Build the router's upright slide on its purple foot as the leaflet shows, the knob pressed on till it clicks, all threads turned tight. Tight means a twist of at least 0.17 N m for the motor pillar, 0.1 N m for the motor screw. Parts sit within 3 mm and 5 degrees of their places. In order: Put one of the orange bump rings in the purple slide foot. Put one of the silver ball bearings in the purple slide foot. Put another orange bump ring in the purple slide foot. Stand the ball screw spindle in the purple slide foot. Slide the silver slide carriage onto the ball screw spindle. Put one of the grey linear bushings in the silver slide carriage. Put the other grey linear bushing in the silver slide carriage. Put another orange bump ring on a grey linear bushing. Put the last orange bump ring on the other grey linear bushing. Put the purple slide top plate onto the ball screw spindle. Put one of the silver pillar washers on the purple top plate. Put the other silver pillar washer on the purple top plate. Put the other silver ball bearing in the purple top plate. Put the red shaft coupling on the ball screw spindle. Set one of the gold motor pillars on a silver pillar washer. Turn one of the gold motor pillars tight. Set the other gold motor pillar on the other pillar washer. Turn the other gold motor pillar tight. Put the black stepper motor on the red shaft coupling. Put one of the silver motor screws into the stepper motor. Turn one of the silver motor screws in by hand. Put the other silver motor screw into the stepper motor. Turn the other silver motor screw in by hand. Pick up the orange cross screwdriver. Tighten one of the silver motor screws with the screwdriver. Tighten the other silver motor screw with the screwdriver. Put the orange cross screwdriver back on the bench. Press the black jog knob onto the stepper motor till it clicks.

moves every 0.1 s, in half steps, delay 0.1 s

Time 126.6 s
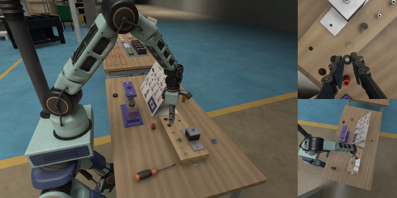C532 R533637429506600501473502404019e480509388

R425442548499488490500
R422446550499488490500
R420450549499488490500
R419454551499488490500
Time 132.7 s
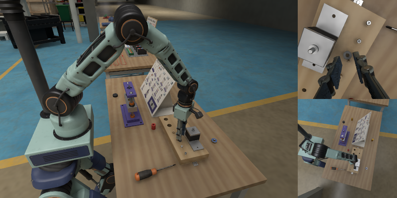C532 R544648409501600500443500418029e488516383

R500500500500500500500
R500502500e502504492
R501516503
R502532501
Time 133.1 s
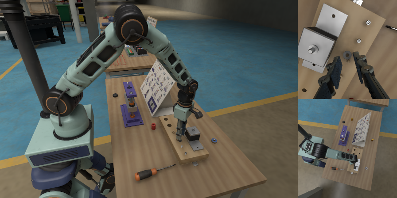C532 R544648410501600500442500418029e488516382

R501532503
R500524500
R501514498
R500508500
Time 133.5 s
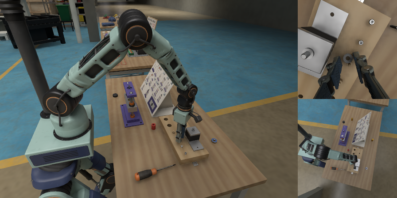C532 R544654410500600500442500418029e491519383

R500504500
hold
R500500500500500500480
hold
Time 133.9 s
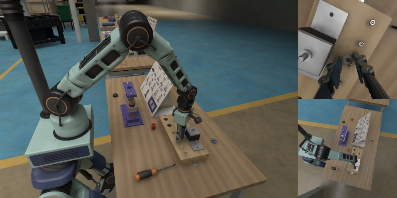C532 R544655409501600500442500418029e492520383

hold
hold
hold
hold
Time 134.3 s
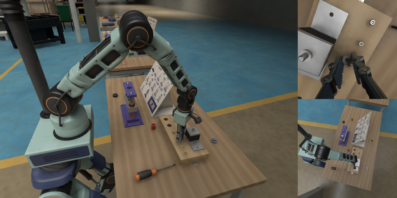C532 R544655409501600500442500418021e492520383

hold
hold
R499482502
R495462504500498500500
R489448512501494498500
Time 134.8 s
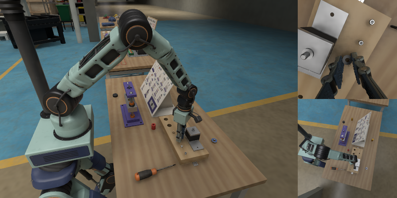C532 R544653410501600500443500418020e491519383

R478444522500492496500
R463436541500488496500
R447432558501486494500
R440434567499482493500
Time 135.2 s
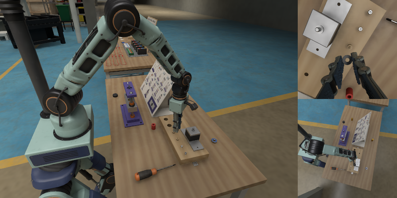C532 R538640417504600501449503414020e482510384

R435440572500480491500
R435448572500478491500
R433450575500476491500e439466514
R432452577500476491500
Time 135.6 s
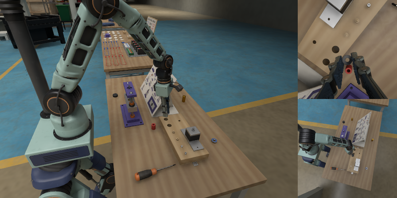C532 R524627432512599502463506407020e467500390

R430456576500476488500
R430458578500474488500
R429458579498474487500
R432462577498476487500
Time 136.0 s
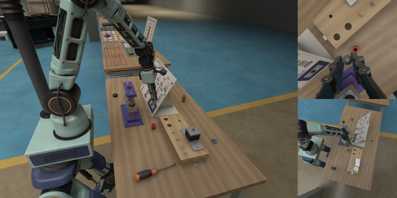C532 R509617449521598504482508402020e453494394

R431464579498476487500
R429464579497476489500
R429468579495476488500
R430470580495478488500
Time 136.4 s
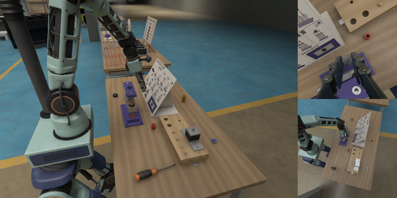C532 R494609467529595506500506400020e443491397

R428472581497478489500
R427478583496480491500
R428488581496482491500
R433502575496486491500e523520554
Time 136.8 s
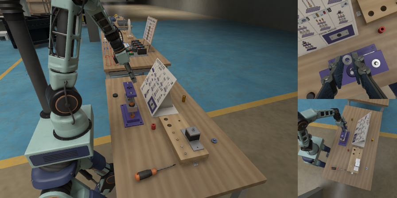C532 R478604485536593508516502401020e442492404

R445518561498490495500
R463530541499492497500
R479536521499494497500
R492524507501496498500
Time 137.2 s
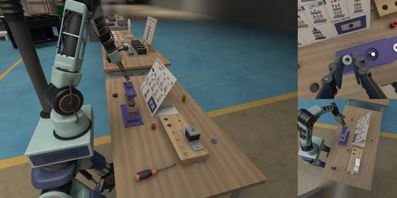C532 R468608496539592508523498403020e446497415

R499510502
hold
hold
R500512500
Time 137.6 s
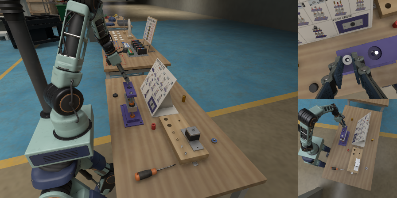C532 R467610497540591509524499403020e447498418

R498524499
R498520499
hold
hold
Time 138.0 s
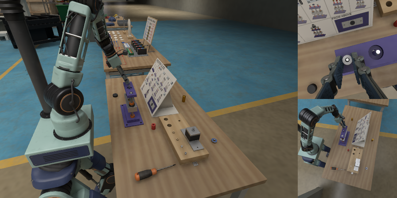C532 R467614497540591509524499403020e448499419

R500500500500500500512
hold
hold
hold
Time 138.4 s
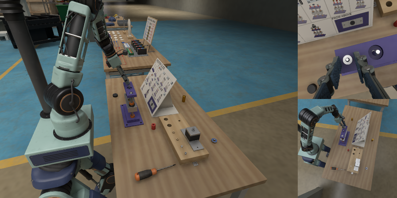C532 R467614496540591509525499403033e448499419

hold
hold
R497484498
R492470493
R502462485501500503500
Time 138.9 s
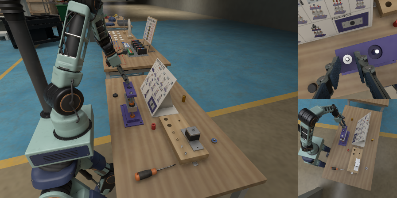C532 R467611496540591509525499403033e447498419

R517464473
R545472461498500503500
R567484450498500503500
R583496445499500506500
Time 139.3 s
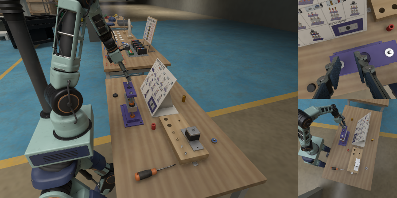C532 R473605489538592509525499403033e444494410

R588502444499500506500
R591508443497500505500
R592512446497500505513
R592516446498502508500
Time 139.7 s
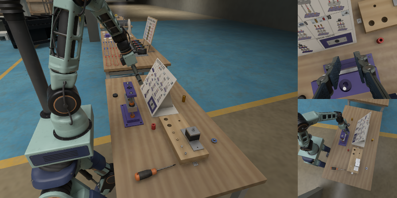C532 R492605477534594508525499403033e445492402

R591516448498502508500e543510480
R591516448498500508500
R591520448498500508500
R590520449498500508500
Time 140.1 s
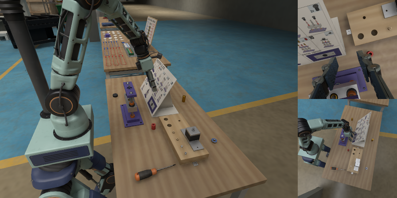C532 R512609465527596507525500403046e453494398

R590522449498500508500
R591522448498500508500
R591522448498500508500
R592524450499500506500
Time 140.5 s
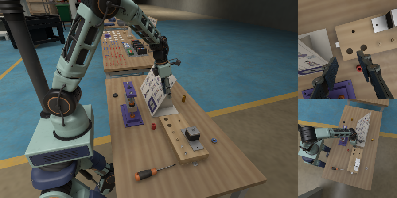C532 R531614454520598505525500403046e466500394

R589526451499500506500
R590528449496502507500
R590530449496502507500e568554481
R590534449498500508500
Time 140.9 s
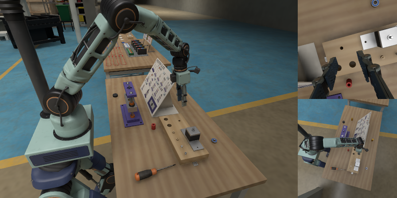C532 R551620443514599503525500403046e480509390

R586534452499500506500
R586538452499500506500
R585542454499500506500
R585548454497500505500
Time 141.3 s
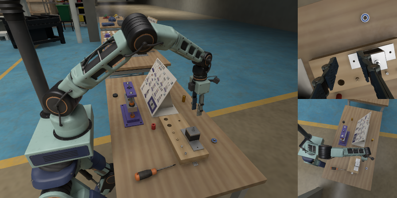C532 R569628432507600502525500403046e494523386

R582552456497500505500
R572560460498500503500
R566566463498500503500
R554570473499500502500
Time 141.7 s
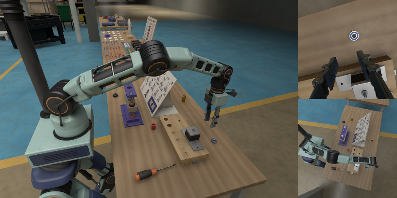C532 R586640422502600501525500403046e506542387

R542572478499500502500
R526566487
R515554494
R507530499
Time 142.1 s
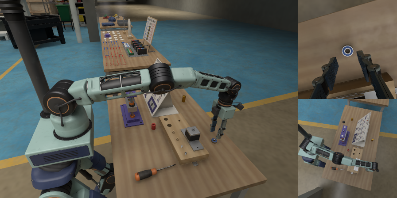C532 R594654417500600501525501403046e512563392

hold
hold
hold
hold
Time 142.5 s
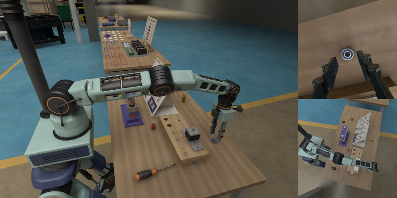C532 R594657417501600500525500403046e512565392

hold
R502518501499502502500
R503536499
R500542500
R501532498
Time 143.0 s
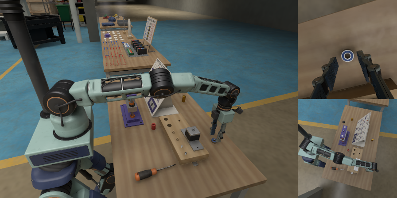C532 R594660418500600500524500403046e513570394

R500518500
hold
hold
R500498500500500500473
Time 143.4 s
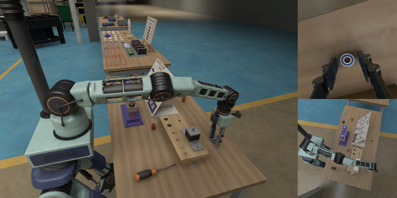C532 R594665417500600500524500403046e513572394

hold
hold
hold
hold
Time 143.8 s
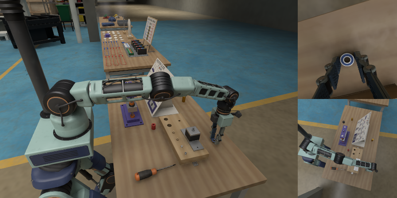C532 R594665417500600500524500403032e513572394

hold
hold
hold
R499478502
R496454503
